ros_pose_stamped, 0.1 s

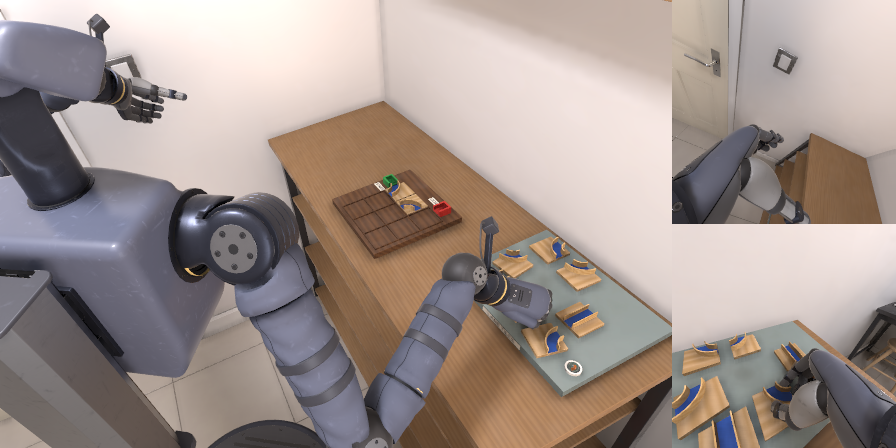R 286 -636 44, 48 -13 -87, -26 -97 0, 10, tips 15 30 124, 15 65 125, 6 44 74, -10 40 65, -21 39 59. L 490 113 396, 61 -55 -56, -44 -83 33, 96, tips 15 12 123, 21 -106 124, 4 -106 125, -13 -107 122, -28 -104 102. Camera -324 -467 795, 72 23 -66, 19 -97 -13
right_pose: {position: {x: 0.2857, y: -0.6365, z: 0.0442}, orientation: {x: 0.958, y: -0.124, z: 0.257, w: 0.034}}
right_gripper: {position: 0.0097}
right_thumb: {thumb_x: 0.0152, thumb_y: 0.0296, thumb_z: 0.1245}
right_index: {index_x: 0.0152, index_y: 0.0647, index_z: 0.1253}
right_middle: {middle_x: 0.0061, middle_y: 0.0438, middle_z: 0.0736}
right_ring: {ring_x: -0.0101, ring_y: 0.0400, ring_z: 0.0654}
right_little: {little_x: -0.0215, little_y: 0.0395, little_z: 0.0589}
left_pose: {position: {x: 0.4896, y: 0.1126, z: 0.3964}, orientation: {x: 0.873, y: -0.139, z: 0.392, w: 0.253}}
left_gripper: {position: 0.0960}
left_thumb: {thumb_x: 0.0150, thumb_y: 0.0120, thumb_z: 0.1231}
left_index: {index_x: 0.0211, index_y: -0.1056, index_z: 0.1242}
left_middle: {middle_x: 0.0040, middle_y: -0.1062, middle_z: 0.1253}
left_ring: {ring_x: -0.0126, ring_y: -0.1069, ring_z: 0.1215}
left_little: {little_x: -0.0282, little_y: -0.1044, little_z: 0.1022}

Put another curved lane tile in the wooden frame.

right_pose: {position: {x: 0.2857, y: -0.6366, z: 0.0440}, orientation: {x: 0.958, y: -0.124, z: 0.256, w: 0.034}}
right_gripper: {position: 0.0000}
right_thumb: {thumb_x: 0.0161, thumb_y: 0.0432, thumb_z: 0.1205}
right_index: {index_x: 0.0172, index_y: 0.0512, index_z: 0.1214}
right_middle: {middle_x: 0.0062, middle_y: 0.0439, middle_z: 0.0700}
right_ring: {ring_x: -0.0101, ring_y: 0.0400, ring_z: 0.0617}
right_little: {little_x: -0.0205, little_y: 0.0405, little_z: 0.0553}
left_pose: {position: {x: 0.4897, y: 0.1124, z: 0.3964}, orientation: {x: 0.874, y: -0.138, z: 0.392, w: 0.253}}
